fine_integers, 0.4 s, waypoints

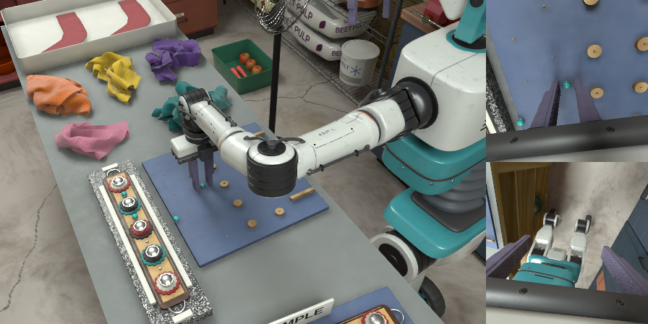R 425 -85 280, -29 12 -95, -2 -99 -12, 128. L 337 539 29, 0 0 -100, -8 -100 0, 26. Base. Camera -399 908 923, 59 -40 -71, -56 -83 0
42502,-8508,27995,-29854,4,4474,12800,33739,53947,2890,-31388,1256,17,2592,0,0,0

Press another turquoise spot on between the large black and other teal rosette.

42502,-8481,27996,-29854,2,4473,12800,33747,53950,2923,-31380,1252,2,0,24,0,-1
